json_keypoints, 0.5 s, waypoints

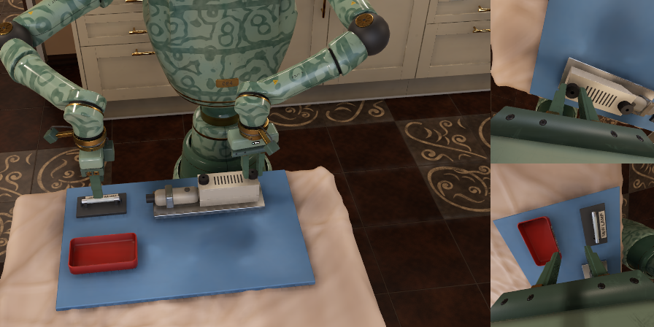R 460 -332 918, 0 -1 -100, -100 2 0, 46. L 413 26 873, 0 0 -100, 13 -99 0, 24. Base. Camera 1635 -178 1949, -75 11 -65, 15 99 0
{"right": {"points": [460.0, -331.4, 1038.1, 493.3, -333.1, 918.2, 427.0, -331.8, 918.1]}, "left": {"points": [413.3, 26.3, 992.8, 415.7, 4.6, 872.8, 410.2, 47.8, 872.8]}, "base": [0.0, 0.0, 0.000]}

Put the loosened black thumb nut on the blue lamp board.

{"right": {"points": [460.3, -331.7, 1037.8, 493.6, -333.4, 917.9, 427.3, -332.2, 917.8]}, "left": {"points": [414.3, 25.1, 996.6, 427.6, 11.5, 876.6, 399.9, 38.4, 876.7]}, "base": [0.1, 0.1, 0.000]}
